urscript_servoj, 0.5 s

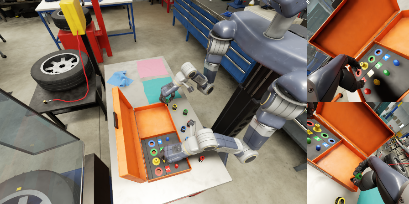R joints -60 6 41 130 -14 -98 10, 385 -122 140, -1 -1 -100, 100 2 -1, 10, tips 15 34 124, 24 54 124, 7 63 125, -10 43 56, -22 42 51. L joints 44 17 -46 113 16 -85 -5, 477 196 113, 4 3 -100, -97 23 -4, 35, tips 15 -22 124, 24 -72 125, 6 -72 125, -10 -40 66, -21 -39 60. Torso joints 624. Base. Camera 609 397 817, -16 -61 -77, -97 26 -1
servoj([-1.0451, 0.1083, 0.7159, 2.2636, -0.2499, -1.7191, 0.1726]) # right
rq_move(229) # right
set_thumb([0.015, 0.034, 0.124]) # right
set_index([0.024, 0.054, 0.124]) # right
set_middle([0.007, 0.063, 0.125]) # right
set_ring([-0.010, 0.043, 0.056]) # right
set_little([-0.022, 0.042, 0.051]) # right
servoj([0.7690, 0.2997, -0.8016, 1.9636, 0.2779, -1.4749, -0.0867]) # left
rq_move(163) # left
set_thumb([0.015, -0.022, 0.124]) # left
set_index([0.024, -0.072, 0.125]) # left
set_middle([0.006, -0.072, 0.125]) # left
set_ring([-0.010, -0.040, 0.066]) # left
set_little([-0.021, -0.039, 0.060]) # left
set_torso([0.624])
set_base([0.000, 0.000, 0.0000])

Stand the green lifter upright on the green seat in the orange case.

servoj([-1.0608, 0.3970, 0.6501, 1.9636, -0.3393, -1.6143, 0.0342]) # right
rq_move(255) # right
set_thumb([0.017, 0.049, 0.119]) # right
set_index([0.023, 0.049, 0.122]) # right
set_middle([0.006, 0.053, 0.121]) # right
set_ring([-0.011, 0.043, 0.056]) # right
set_little([-0.021, 0.041, 0.051]) # right
servoj([0.9230, 0.0878, -0.7527, 2.1583, 0.3119, -1.5918, -0.3378]) # left
rq_move(158) # left
set_thumb([0.015, -0.021, 0.124]) # left
set_middle([0.006, -0.073, 0.125]) # left
